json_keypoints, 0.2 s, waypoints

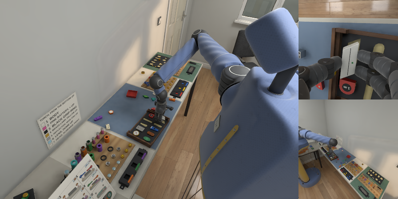R 364 -558 885, -8 -26 -96, 31 91 -27, 22, tips 0 -22 176, 15 24 178, -15 22 178. Base. Camera 383 504 1901, 6 -77 -63, -99 -14 7
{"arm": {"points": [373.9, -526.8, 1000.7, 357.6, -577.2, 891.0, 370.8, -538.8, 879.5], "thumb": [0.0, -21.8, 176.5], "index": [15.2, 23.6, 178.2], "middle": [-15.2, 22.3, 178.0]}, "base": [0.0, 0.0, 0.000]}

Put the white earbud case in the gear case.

{"arm": {"points": [372.7, -527.0, 987.3, 358.6, -570.9, 875.6, 367.5, -544.9, 867.9], "thumb": [0.0, -16.1, 174.3], "index": [15.2, 19.0, 176.5], "middle": [-15.2, 19.0, 176.5]}}
